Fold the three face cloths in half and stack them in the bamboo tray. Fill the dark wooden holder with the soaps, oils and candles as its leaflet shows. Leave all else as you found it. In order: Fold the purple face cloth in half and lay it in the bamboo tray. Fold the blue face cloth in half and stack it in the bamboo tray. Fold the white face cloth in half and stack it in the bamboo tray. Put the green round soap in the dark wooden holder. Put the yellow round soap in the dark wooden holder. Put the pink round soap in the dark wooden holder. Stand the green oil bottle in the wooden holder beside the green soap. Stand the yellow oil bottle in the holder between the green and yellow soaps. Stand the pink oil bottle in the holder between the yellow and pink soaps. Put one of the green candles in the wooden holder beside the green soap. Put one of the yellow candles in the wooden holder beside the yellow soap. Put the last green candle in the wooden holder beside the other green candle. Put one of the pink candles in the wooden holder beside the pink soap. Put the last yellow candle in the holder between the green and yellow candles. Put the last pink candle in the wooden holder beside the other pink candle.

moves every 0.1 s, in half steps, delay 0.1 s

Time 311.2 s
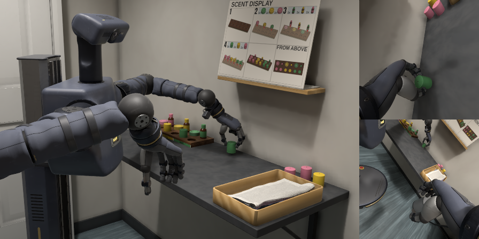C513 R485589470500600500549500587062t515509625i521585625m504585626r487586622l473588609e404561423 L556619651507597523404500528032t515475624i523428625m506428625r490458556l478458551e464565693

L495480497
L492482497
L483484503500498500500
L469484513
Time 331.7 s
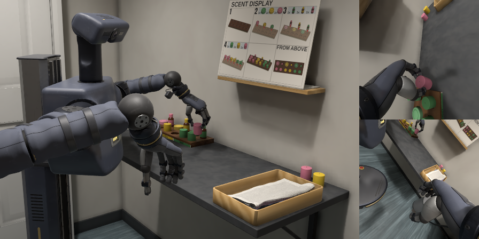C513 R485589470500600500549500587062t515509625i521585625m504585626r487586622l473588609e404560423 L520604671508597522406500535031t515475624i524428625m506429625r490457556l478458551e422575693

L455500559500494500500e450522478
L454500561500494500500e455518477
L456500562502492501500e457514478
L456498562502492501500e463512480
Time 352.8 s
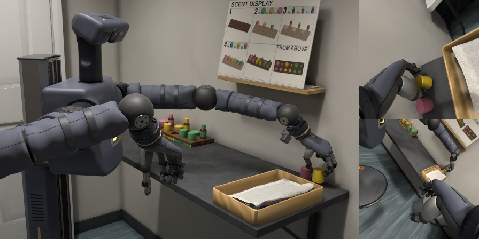C513 R485589470500600500549500587062t515509625i521585625m504585626r487586622l473588609e404561423 L618617567516595527413500550032t515475624i523428625m506428625r490458556l478458551e525564613

L478474497
L467472499
L460472502
L459476511
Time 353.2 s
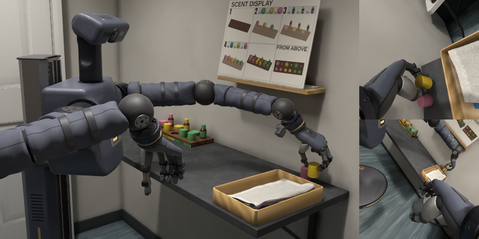C513 R485589470500600500549500587062t515509625i521585625m504585626r487586622l473588609e404561423 L611611567516595526413501550032t515475624i523428625m506428625r490458556l478458551e524559621

L460482516
L465488522e489478545
L469492528
L470494533
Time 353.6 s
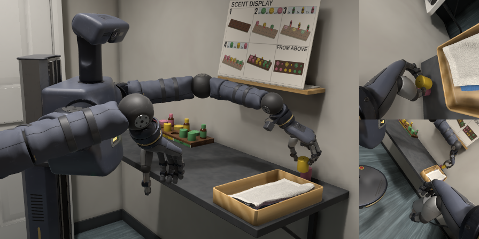C513 R485589470500600500549500587062t515509625i521585625m504585626r487586622l473588609e404561423 L604608571516595526413501550032t515475624i523428625m506428625r490458556l478458551e522555631

L468496536501498503500
L466494540
L462494542
L458496544500498500500
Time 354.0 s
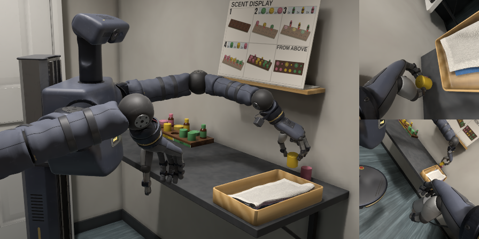C513 R485589470500600500549500587062t515509625i521585625m504585626r487586622l473588609e404561423 L597607579515595527413500549032t515475624i523428625m506428625r490458556l478458551e520554640

L456496547
L455496549499496502500
L455494552
L452496552502496501500e462490556
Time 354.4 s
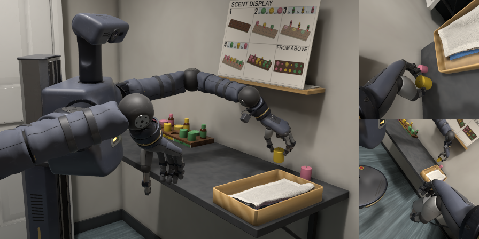C513 R485589470500600500549500587062t515509625i521585625m504585626r487586622l473588609e404561423 L588606589515595527412501547032t515475624i523428625m506428625r490458556l478458551e514553653

L450498556502496501500
L449496557500496500500
L448496559499496502500
L448496559499496502500
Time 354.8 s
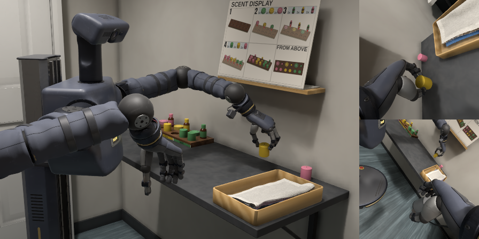C513 R485589470500600500549500587062t515509625i521585625m504585626r487586622l473588609e404561423 L576605604514595527411501545032t515475624i523428625m506428625r490458556l478458551e502553669

L447498561502496501500
L444498561502494501500
L444498561
L445498564499496502500
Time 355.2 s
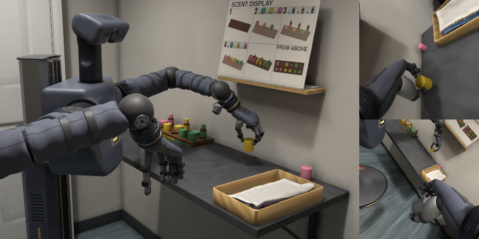C513 R485589470500600500549500587062t515509625i521585625m504585626r487586622l473588609e404561423 L564605617513595528409501542032t515475624i523428625m506428625r490458556l478458551e489556681

L445498564500494500500
L445498564502494501500
L445498564502494501500
L445498564499494502500
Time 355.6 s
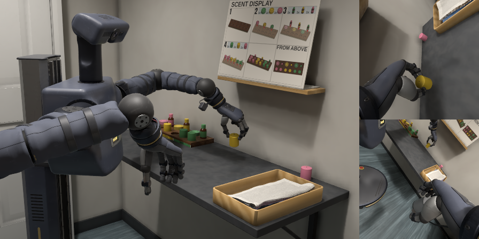C513 R485589470500600500549500587062t515509625i521585625m504585626r487586622l473588609e404561423 L553605630512595529408500538032t515475624i523428625m506428625r490458556l478458551e477559688

L445498564499494502500
L445498564
L446500562502496501500
L447500561502494501500
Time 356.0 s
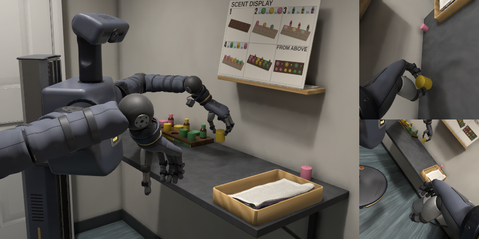C513 R485589470500600500549500587062t515509625i521585625m504585626r487586622l473588609e404561423 L540604646511595529406500535032t515475624i523428625m506428625r490458556l478458551e453565695

L447500561500494500500e414532502
L448500562500494500500t500487497i500506499m500505499r500499500e415538498
L450500560500494500500
L452500557501494503500
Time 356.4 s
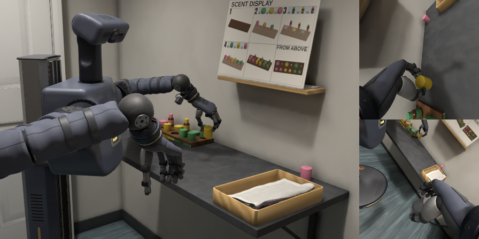C513 R485589470500600500549500587062t515509625i521585625m504585626r487586622l473588609e404561423 L529604660510595529405501530031t514474624i524428625m507428625r490457556l478458551e434573695

L453500555501494503500
L454498558500494500500
L451500561500494500500e431532477
L451500566500492500500
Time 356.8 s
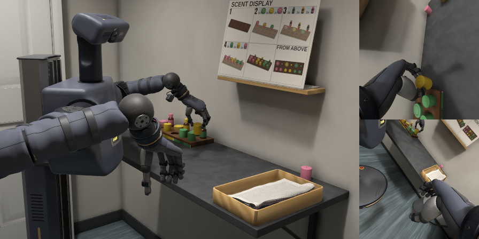C513 R485589470500600500549500587062t515509625i521585625m504585626r487586622l473588609e404561423 L518604672508595529403500526031t514474624i524428625m507428625r490457556l478458551e419578691

L450500567500492500500
L450500567502492501500
L451500568502490501500e455518474
L454500568500490500500e459518475
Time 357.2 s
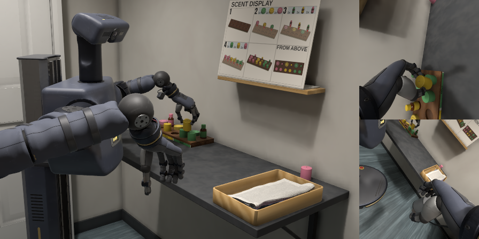C513 R485589470500600500549500587062t515509625i521585625m504585626r487586622l473588609e404561423 L508604688506595530402500520031t514474624i524428625m507428625r490457556l478458551e406583685

L456500565500492500500e467514478
L461500558502492501500t502487497m499506499e474508482
L466500550499494502500e480506487
L475500541499496502500e487504491
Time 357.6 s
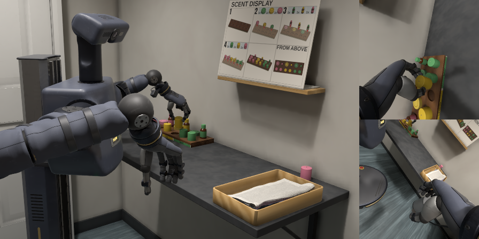C513 R485589470500600500549500587062t515509625i521585625m504585626r487586622l473588609e404561423 L500604699505595531401500515031t514474624i524428625m506428625r490457556l478458551e401585682

L481500531502496501500
L489502524
L492504519500498500500
L493508514500498500500
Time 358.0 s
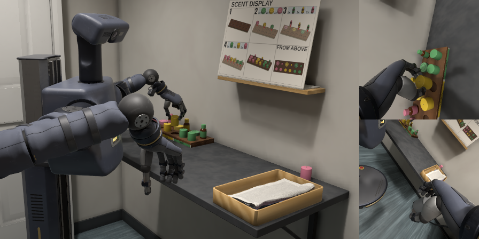C513 R485589470500600500549500587062t515509625i521585625m504585626r487586622l473588609e404561423 L496605706504595531401500512031t515474624i524428625m506428625r490457556l478458551e399585680

L494510513
L495512511
L496514509500498500500
L496514509
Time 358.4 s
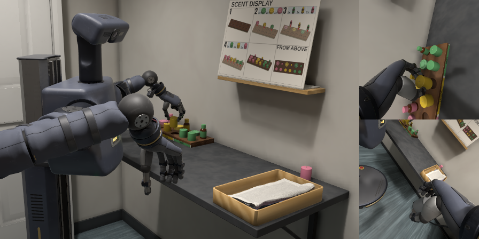C513 R485589470500600500549500587062t515509625i521585625m504585626r487586622l473588609e404561423 L495607709503595531401500511031t515474624i524428625m506428625r490457556l478458551e398586680

L497514508
L500516507
L501514506
L502512504e501508498
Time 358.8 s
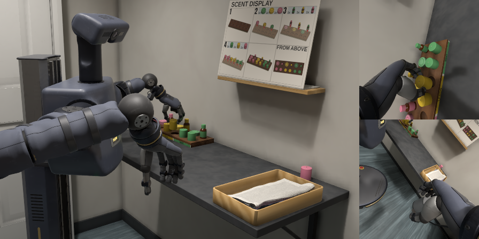C513 R485589470500600500549500587062t515509625i521585625m504585626r487586622l473588609e404561423 L495611711503595531401500511031t515474624i524428625m506428625r490457556l478458551e397586679

L505514503e503508499
L507514504e504506501
L507512504
L505510503
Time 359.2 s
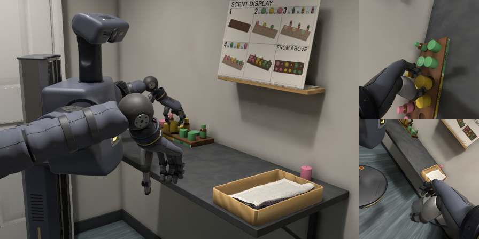C513 R485589470500600500549500587062t515509625i521585625m504585626r487586622l473588609e404560423 L496614712503595531401500511031t515474624i524428625m506428625r490457556l478458551e398588679

L503508502
hold
hold
hold
L500500500497500501500
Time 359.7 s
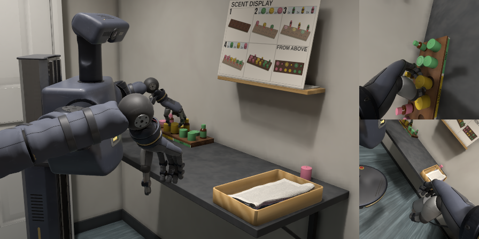C513 R485589470500600500549500587062t515509625i521585625m504585626r487586622l473588609e404560423 L496615712503595531401500511031t515474624i524428625m506428625r490457556l478458551e398588679

L502500501496500499500
L502500501493500500500
L501500503490500500500
L501500503488500499500
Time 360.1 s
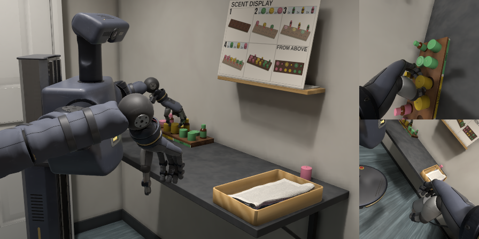C513 R485589470500600500549500587062t515509625i521585625m504585626r487586622l473588609e404560423 L497615712503597525401500511031t515474624i524428625m506428625r490457556l478458551e399588680

L502500504488500499500
L502500504490500500500
L501500503490500500500
L502500501493500500500
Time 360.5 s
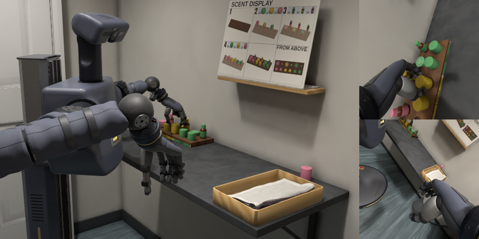C513 R485589470500600500549500587062t515509625i521585625m504585626r487586622l473588609e404560423 L497616712503598518401501511031t515474624i524428625m506428625r490457556l478458551e401587681

L502500501496500499500
L500500500497500501500
hold
hold
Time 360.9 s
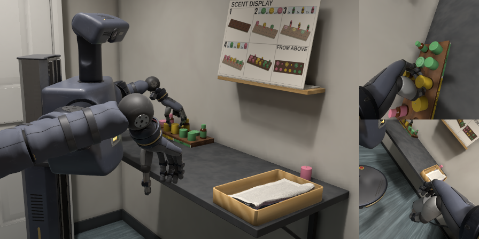C513 R485589470500600500549500587062t515509625i521585625m504585626r487586622l473588609e404560423 L497616712503599515401501511031t515474624i524428625m506428625r490457556l478458551e401587681

L500502500
L502504501
L502504501
L500506500
L500506500
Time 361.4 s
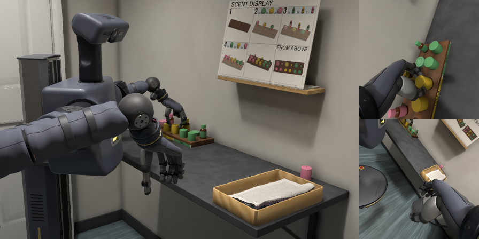C513 R485589470500600500549500587062t515509625i521585625m504585626r487586622l473588609e404560423 L497616713503599515401501511031t515474624i524428625m506428625r490457556l478458551e401587681

L500508500
L502508501
L501510503
L501510503
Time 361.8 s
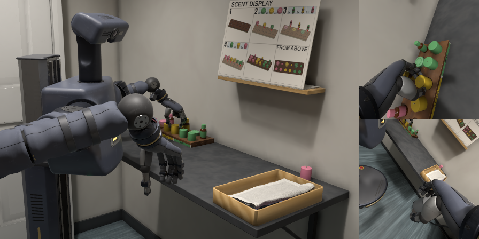C513 R485589470500600500549500587062t515509625i521585625m504585626r487586622l473588609e404560423 L497617712503599515401501511031t516474624i524428625m506429625r490457556l478458551e401587681

L501512503
hold
L502512504
hold
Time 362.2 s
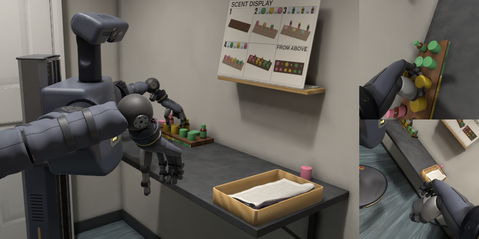C513 R485589470500600500549500587062t515509625i521585625m504585626r487586622l473588609e404560423 L497617712503599515401501511031t516475624i524428625m506430625r490457556l478458551e401587681

L502514504
Le501510498
Li498507499m501504498
hold
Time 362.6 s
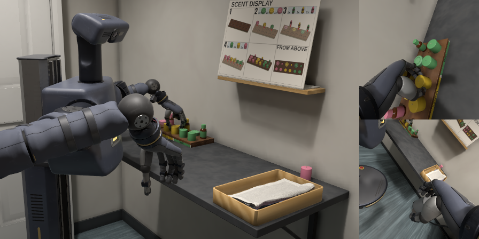C513 R485589470500600500549500587062t515509625i521585625m504585626r487586622l473588609e404561423 L497619713503599515401501511031t515474624i524428625m506429625r490457556l478458551e401589681

hold
hold
hold
Lt501490498i499505500m500504499
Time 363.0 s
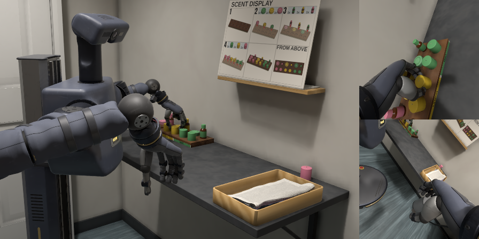C513 R485589470500600500549500587062t515509625i521585625m504585626r487586622l473588609e404561423 L497619712503599515401501511031t515474624i524428625m506429625r490457556l478458551e401589681

Lt500497500i500502500m500501500
Lt500501500i500499500m500499500
Lt500502500i500498500m500498500
Lt500502500i500498500m500498500
Lm500498500
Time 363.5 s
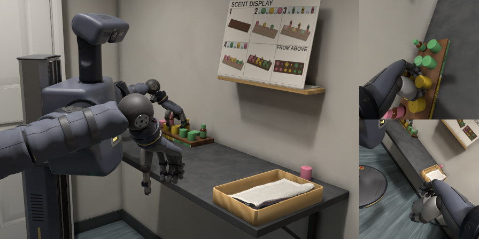C513 R485589470500600500549500587062t515509625i521585625m504585626r487586622l473588609e404561423 L497619712502599515401501511035t515476624i524426625m506428625r490457556l478458551e401589681

Lt500502500i500497500m500498500
Lt500504500i500499500r500502502l500501502
Lm500499500r500503504l500501503
Lt500503500m500499500r500502507l501502506
Lt500503500i500499500m500498500l501501503
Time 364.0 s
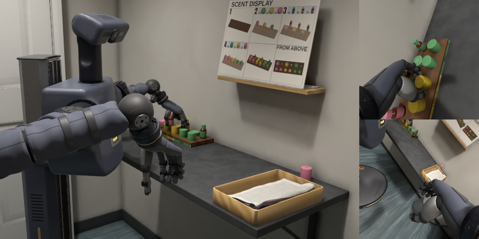C513 R485589470500600500549500587062t515509625i521585625m504585626r487586622l473588609e404561423 L497619712503599515401501511041t515480624i524424625m506425625r490459559l478459553e401589681

Lr500500504
Lt501502500r500500502l500500502
Lr500500502
Lr500500502
Lt500501500r500500502l500500502
L500498500i500499500m500499500
L500494500
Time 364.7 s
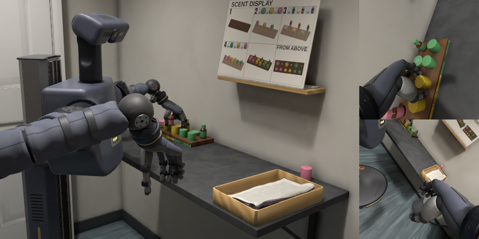C513 R485589470500600500549500587062t515509625i521585625m504585626r487586622l473588609e404561423 L497619712503599515401501511045t515483624i524423625m506423625r490460565l478460558e401589681

L500490500t500501500l501501501
L500486500
L498482499i500499500
L498480499
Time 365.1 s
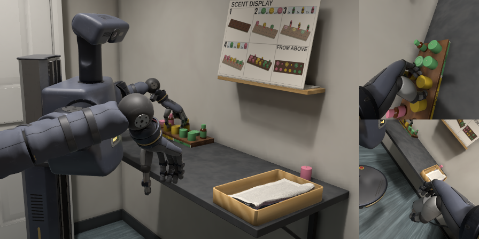C513 R485589470500600500549500587062t515509625i521585625m504585626r487586622l473588609e404561423 L497617713502599515401501511047t515484624i524422625m506422625r490460566l479461560e401588681

L498480499t500501500m500499500
L498480499
L497480498t500502500i500499500m500498500
L497480498
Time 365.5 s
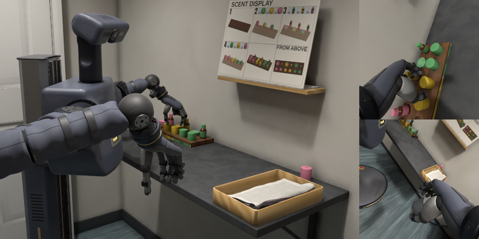C513 R485589470500600500549500587062t515509625i521585625m504585626r487586622l473588609e404561423 L497612712503599515401501511048t515485624i524422625m506421625r490460566l479461560e402586682

L496482495i500498500
L496484495m500499500
L497488498
hold
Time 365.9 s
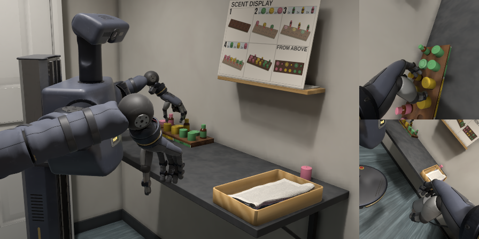C513 R485589470500600500549500587062t515509625i521585625m504585626r487586622l473588609e404561423 L496609711503599515401501511051t515486624i524420625m506420625r490460566l479461560e401586682

L500498500
L500498500
hold
L501500498
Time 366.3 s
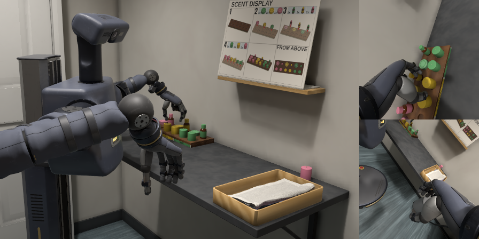C513 R485589470500600500549500587062t515509625i521585625m504585626r487586622l473588609e404561423 L496608711503599515401501511052t515486624i524420625m506420625r490460566l479461560e401585682

L507500490500502500500e504508501
L513500477501504498500t500501500
L520498467503504499500
L521498461503504499500
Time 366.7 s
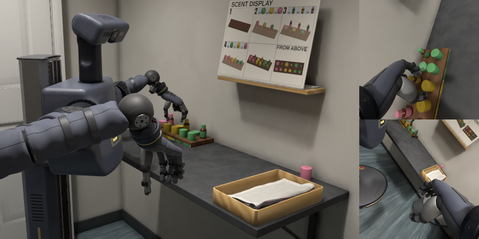C513 R485589470500600500549500587062t515509625i521585625m504585626r487586622l473588609e404561423 L498608707503599516401501513052t515487624i524420625m506420625r490460566l479461560e402586682

L525498456503506499500
L530498453504508501500i500499500m500499500
L532498449504508501500e521496512
L533498448503508499500
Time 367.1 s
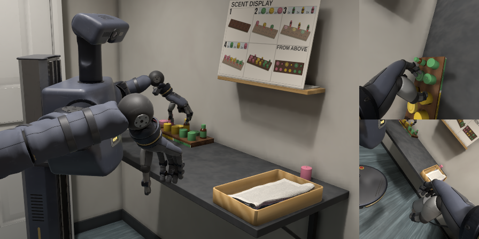C513 R485589470500600500549500587062t515509625i521585625m504585626r487586622l473588609e404561423 L504607697504598519402501518053t515487624i524419625m506419625r490460566l479461560e405585684

L534498443503508499500
L535498441504508501500t500501500
L539498439503508499500
L540500440503508499500e540488520
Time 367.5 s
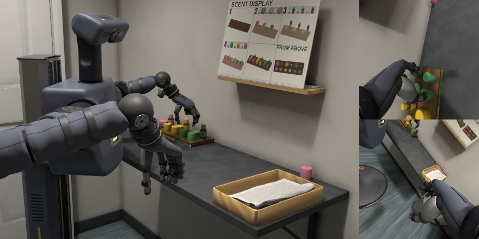C513 R485589470500600500549500587062t515509625i521585625m504585626r487586622l473588609e404561423 L512607684505598521403500524054t515487624i524419625m506419625r490460566l479461560e411581688

L540500440504510498500e541490518
L539498442504510498500e545486519
L540498445503510499500e550482519
L540500445503508499500e553480519
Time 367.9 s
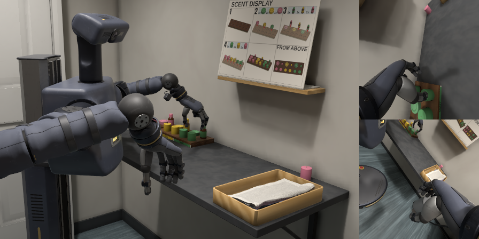C513 R485589470500600500549500587062t515509625i521585625m504585626r487586622l473588609e404561423 L520607671507597524405500531054t515488624i524419625m506419625r490460566l479461560e421578692

L543500444504508498500e556478517
L543500447504510498500
L544500445504510498500
L545502444504510498500
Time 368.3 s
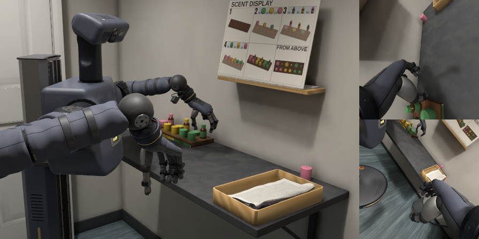C513 R485589470500600500549500587062t515509625i521585625m504585626r487586622l473588609e404561423 L530607659510596526407500537054t515488624i524419625m506419625r490460566l479461560e434573695

L548502440502512497500
L550502440502512497500
L552502438504512498500
L552504438504512498500
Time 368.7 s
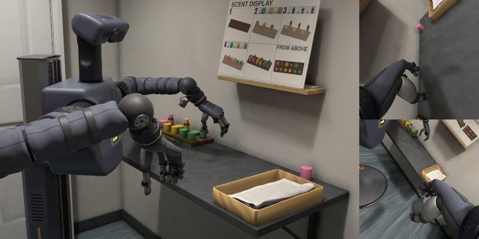C513 R485589470500600500549500587062t515509625i521585625m504585626r487586622l473588609e404561423 L539607648514595527410500544054t515488624i524419625m506419625r490460566l479461560e447568696

L552504438504512498500
L552504438502512497500
L553504437503514495500
L553504437505514496500
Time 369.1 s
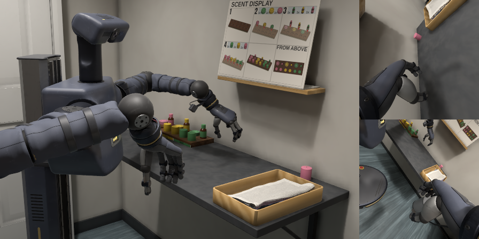C513 R485589470500600500549500587062t515509625i521585625m504585626r487586622l473588609e404561423 L552608632519594529416500554054t515488624i524419625m506419625r490460566l479461560e469561691

L552504438504512498500e573472470
L550504440502512497500
L552502441502512497500
L549504442502512497500
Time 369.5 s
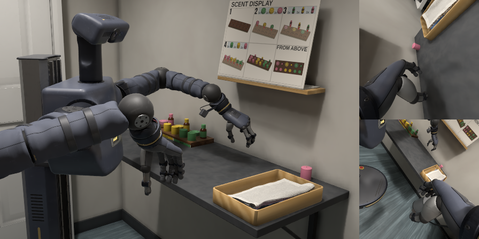C513 R485589470500600500549500587062t515509625i521585625m504585626r487586622l473588609e404561423 L564609618523593529421500561054t515488624i524419625m506419625r490460566l479461560e485556683

L548504443502510497500
L546506447502510497500
L545504451502510497500
L544504453501510498500
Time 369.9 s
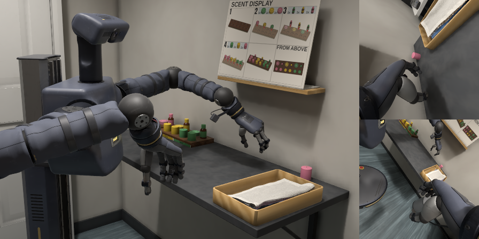C513 R485589470500600500549500587062t515509625i521585625m504585626r487586622l473588609e404561423 L574610606526592529426500567054t515488624i524419625m506419625r490460566l479461560e497554674

L541504453501508498500
L539504456501508498500e537492460
L539504461501508498500
L539502464501506498500
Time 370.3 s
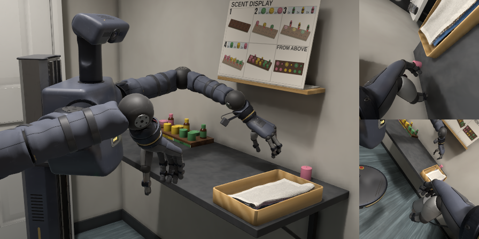C513 R485589470500600500549500587062t515509625i521585625m504585626r487586622l473588609e404561423 L583611596529591528430500572054t515488624i524419625m506419625r490460566l479461560e506553664

L541504468501506498500
L543504471501506498500
L547504474499506497500
L547504477499506497500
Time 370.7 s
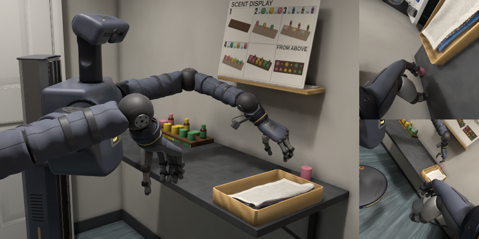C513 R485589470500600500549500587062t515509625i521585625m504585626r487586622l473588609e404561423 L592612590531591528433500575054t515488624i524419625m506419625r490460566l479461560e512554656

L545504480501506498500
L543504483e520500463
L542504485498504499500
L538504487499504497500
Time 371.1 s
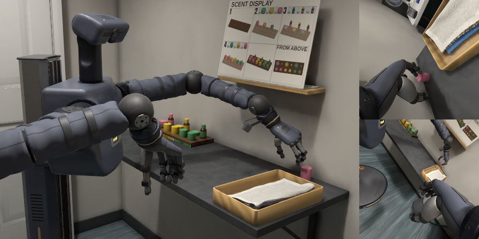C513 R485589470500600500549500587062t515509625i521585625m504585626r487586622l473588609e404561423 L602613585532591527436500577054t515488624i524419625m506419625r490460566l479461560e517556647

L532506492
L528506495500502500500
L522508496
L519508496
